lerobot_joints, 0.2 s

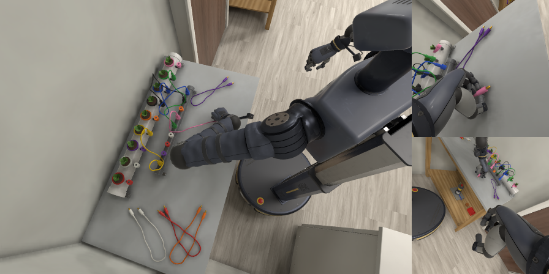R joints 51 89 -92 126 94 -28 -49, 308 -279 139, 0 0 -100, 34 94 0, 12, tips 18 28 107, 18 66 108, 6 44 74, -10 41 66, -21 39 60. L joints 44 53 -105 113 -6 -59 87, 381 212 -1, 3 14 -99, -97 23 0, 4, tips 17 -33 107, 18 -61 108, 7 -44 74, -10 -40 66, -22 -39 59. Torso joints 781. Base. Camera -9 483 1106, 30 -13 -94, -54 -84 -5
{"right_j1.pos": 50.8, "right_j2.pos": 88.8, "right_j3.pos": -91.7, "right_j4.pos": 126.2, "right_j5.pos": 94.1, "right_j6.pos": -27.9, "right_j7.pos": -48.8, "right_grip.pos": 12, "right_thumb_x.pos": 17.8, "right_thumb_y.pos": 28.1, "right_thumb_z.pos": 106.7, "right_index_x.pos": 17.9, "right_index_y.pos": 65.5, "right_index_z.pos": 108.2, "right_middle_x.pos": 5.9, "right_middle_y.pos": 43.8, "right_middle_z.pos": 74.3, "right_ring_x.pos": -9.8, "right_ring_y.pos": 40.7, "right_ring_z.pos": 66.0, "right_little_x.pos": -21.4, "right_little_y.pos": 38.7, "right_little_z.pos": 59.6, "left_j1.pos": 44.5, "left_j2.pos": 52.9, "left_j3.pos": -105.1, "left_j4.pos": 113.2, "left_j5.pos": -6.5, "left_j6.pos": -58.7, "left_j7.pos": 86.6, "left_grip.pos": 4, "left_thumb_x.pos": 17.3, "left_thumb_y.pos": -33.0, "left_thumb_z.pos": 106.9, "left_index_x.pos": 17.9, "left_index_y.pos": -60.8, "left_index_z.pos": 108.3, "left_middle_x.pos": 6.5, "left_middle_y.pos": -43.6, "left_middle_z.pos": 73.8, "left_ring_x.pos": -9.7, "left_ring_y.pos": -39.9, "left_ring_z.pos": 66.0, "left_little_x.pos": -21.6, "left_little_y.pos": -39.3, "left_little_z.pos": 59.0, "t1.pos": 780.9, "forward.pos": 0.0, "left.pos": 0.0, "turn_left.pos": 0.0}

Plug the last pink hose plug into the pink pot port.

{"right_j1.pos": 50.8, "right_j2.pos": 88.8, "right_j3.pos": -91.7, "right_j4.pos": 126.2, "right_j5.pos": 94.1, "right_j6.pos": -27.9, "right_j7.pos": -48.8, "right_grip.pos": 12, "right_thumb_x.pos": 17.8, "right_thumb_y.pos": 27.9, "right_thumb_z.pos": 106.7, "right_index_x.pos": 17.9, "right_index_y.pos": 65.6, "right_index_z.pos": 108.1, "right_middle_x.pos": 5.8, "right_middle_y.pos": 43.8, "right_middle_z.pos": 74.5, "right_ring_x.pos": -9.9, "right_ring_y.pos": 40.8, "right_ring_z.pos": 65.5, "right_little_x.pos": -21.2, "right_little_y.pos": 38.7, "right_little_z.pos": 59.6, "left_j1.pos": 44.5, "left_j2.pos": 53.0, "left_j3.pos": -105.1, "left_j4.pos": 113.2, "left_j5.pos": -6.5, "left_j6.pos": -58.7, "left_j7.pos": 86.6, "left_grip.pos": 2, "left_thumb_x.pos": 17.3, "left_thumb_y.pos": -33.4, "left_thumb_z.pos": 106.8, "left_index_x.pos": 18.4, "left_index_y.pos": -57.7, "left_index_z.pos": 107.8, "left_middle_x.pos": 6.5, "left_middle_y.pos": -43.7, "left_middle_z.pos": 74.6, "left_ring_x.pos": -9.8, "left_ring_y.pos": -39.9, "left_ring_z.pos": 66.1, "left_little_x.pos": -21.3, "left_little_y.pos": -39.3, "left_little_z.pos": 58.4, "t1.pos": 780.9, "forward.pos": 0.0, "left.pos": 0.0, "turn_left.pos": 0.0}
